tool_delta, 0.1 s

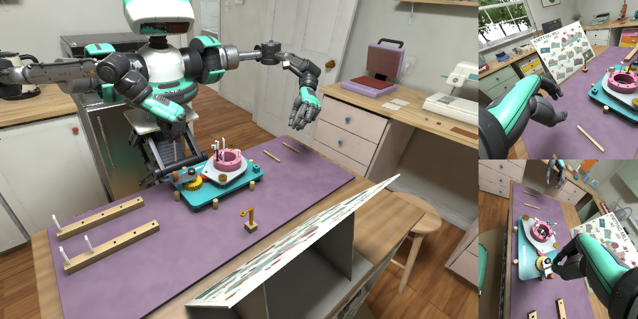R -163 352 594, 2 100 2, 100 -2 7, 0, tips 15 38 124, 17 52 126, 6 44 64, -10 41 58, -21 41 53. L 205 382 771, -37 88 -29, -21 23 95, 31, tips 15 -24 124, 23 -69 125, 6 -70 125, -10 -40 66, -22 -39 60. Base. Camera 558, 2 57 82, 100 -4 0

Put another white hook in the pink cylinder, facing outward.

R530547485499500514500t501509497i500492498m500500500r500500500l501500500 L500500499500500500501t500500500m500499500r500500500l500500500 B500500500
